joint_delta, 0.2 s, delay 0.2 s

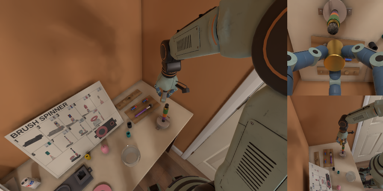R joints 2 5 115 0 50 -93, 399 -15 249, 3 0 -100, -1 100 0, 23, tips 0 -20 146, 17 9 146, -17 10 147. Torso joints 282. Base. Camera 46 189 728, 62 -18 -77, -28 -96 0

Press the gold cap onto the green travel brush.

R526483519499515474485t500514494i481490490m519489489 B500500500
